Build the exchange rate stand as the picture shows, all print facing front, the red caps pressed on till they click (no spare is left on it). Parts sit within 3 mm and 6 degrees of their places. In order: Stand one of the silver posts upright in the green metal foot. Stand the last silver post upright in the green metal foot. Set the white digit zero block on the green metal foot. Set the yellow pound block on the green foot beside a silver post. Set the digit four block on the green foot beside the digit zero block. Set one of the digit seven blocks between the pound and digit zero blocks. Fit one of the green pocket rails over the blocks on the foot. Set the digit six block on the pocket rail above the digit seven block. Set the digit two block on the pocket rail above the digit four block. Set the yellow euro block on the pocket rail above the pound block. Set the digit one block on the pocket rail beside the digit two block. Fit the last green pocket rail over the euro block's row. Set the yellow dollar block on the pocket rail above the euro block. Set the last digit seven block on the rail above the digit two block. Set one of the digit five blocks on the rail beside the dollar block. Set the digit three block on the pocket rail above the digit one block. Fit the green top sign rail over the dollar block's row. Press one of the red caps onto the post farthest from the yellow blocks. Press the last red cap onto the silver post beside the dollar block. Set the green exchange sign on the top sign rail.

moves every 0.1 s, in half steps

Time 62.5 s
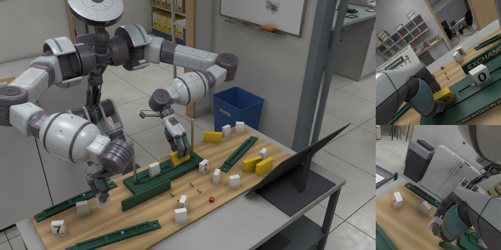C531 R426713490499600500437500578014t522541652i530576654m506576654e351638521 L493725571514598484440521577014t521460653i529426654m505425654e553667680

L498502503506500505500
L504500495513500510500
L506500489519500514500
L506500485522500517500e499480484
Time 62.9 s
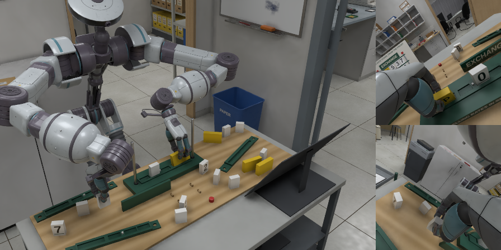C531 R426713490499600500437500578014t522541652i530576654m506576654e351638521 L493725570507600494439509578014t521460653i529426654m505425654e553666679

L505500486519500514500e499482484
L503500490512500511500e498488489
L502502494504500508500
L503502500497500508500
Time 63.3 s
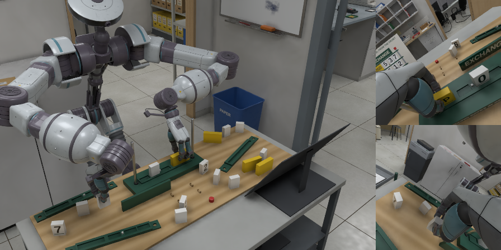C531 R426713490499600500437500578014t522541652i530576654m506576654e351638521 L493725569500600501438499579014t520460653i529426654m505425654e553663677

L505506504495500506500
L505506504496500505500
hold
L500504500
